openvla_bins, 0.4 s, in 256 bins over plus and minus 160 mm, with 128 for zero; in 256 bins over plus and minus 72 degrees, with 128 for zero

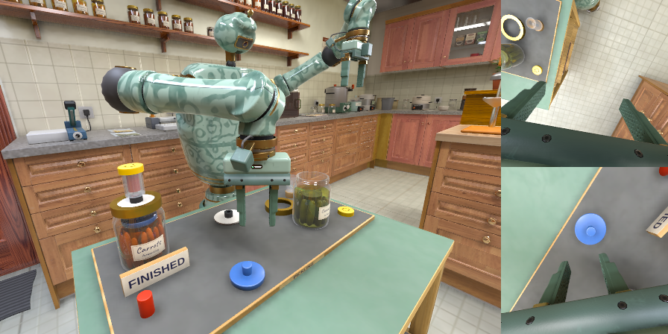R 13 95 424, 2 96 27, -100 1 4, 44. L 344 -283 767, 2 96 28, 72 -21 66, 110. Base. Camera 331, -2 -96 -28

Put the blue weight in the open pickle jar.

114 160 118 128 128 128 101 128 128 128 128 128 128 255 128 128 128
